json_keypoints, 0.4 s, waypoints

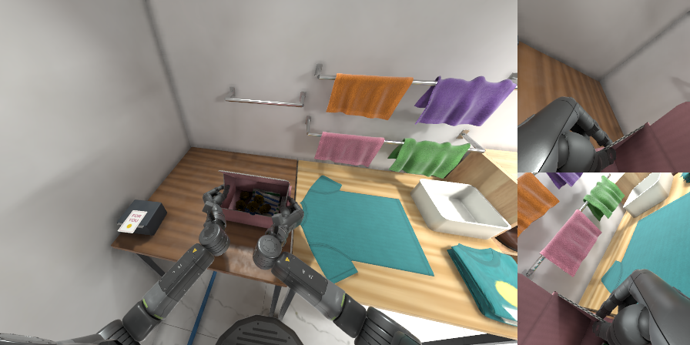R 506 -30 902, 96 26 -14, 24 -96 -13, 0, tips 14 39 125, 16 54 126, 7 45 63, -11 43 56, -22 42 51. L 527 208 909, 94 -34 -9, -33 -94 13, 0, tips 16 -38 124, 17 -52 126, 6 -45 63, -10 -43 56, -22 -41 51. Base. Head 8 42. Camera 80 13 1425, 72 10 -68, 14 -99 0
{"right": {"points": [391.4, -61.3, 919.1, 503.6, -20.7, 903.1, 508.5, -40.0, 900.5], "thumb": [14.0, 38.8, 124.8], "index": [16.2, 54.1, 126.0], "middle": [6.6, 45.3, 62.5], "ring": [-10.5, 42.9, 55.8], "little": [-22.3, 42.2, 50.6]}, "left": {"points": [414.4, 248.5, 920.0, 523.6, 198.5, 910.3, 530.1, 217.3, 907.7], "thumb": [15.9, -38.0, 124.4], "index": [17.3, -52.3, 125.8], "middle": [6.0, -44.6, 63.2], "ring": [-10.2, -43.0, 56.1], "little": [-21.9, -41.4, 51.3]}, "base": [0.0, 0.0, 0.000], "head": [0.140, 0.735]}

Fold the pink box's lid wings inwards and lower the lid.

{"right": {"points": [389.9, -62.5, 910.7, 501.1, -19.4, 893.6, 506.3, -38.6, 891.1], "thumb": [17.0, 50.0, 121.6], "index": [19.1, 39.5, 121.0], "middle": [6.6, 45.4, 62.4], "ring": [-10.3, 43.1, 56.0], "little": [-21.8, 42.2, 50.5]}, "left": {"points": [412.7, 250.4, 908.7, 520.8, 198.1, 898.6, 527.7, 216.7, 896.0], "thumb": [18.5, -50.1, 120.4], "index": [18.5, -40.8, 121.7], "middle": [6.0, -44.7, 63.1], "ring": [-10.3, -43.2, 55.7], "little": [-21.5, -41.4, 51.4]}, "base": [0.1, 0.0, 0.000]}
